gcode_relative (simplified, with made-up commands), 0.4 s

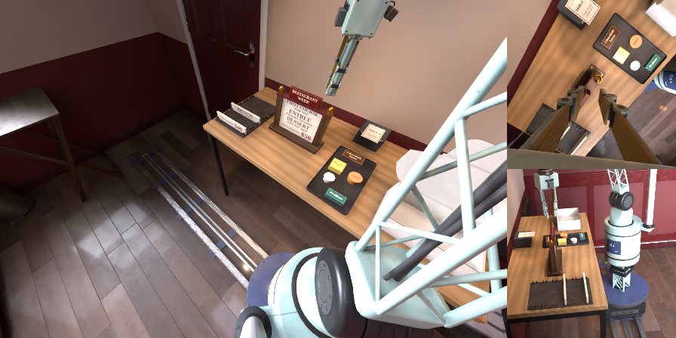R 626 -156 1157, 2 1 -100, -93 36 -1, 36. Base. Camera 53 202 1475, 59 -7 -81, -12 -99 0

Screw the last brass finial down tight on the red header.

G91 G1 X-16.3 Y-14.6 Z-53.2 A0.1 B0.0 C10.6 S36.3
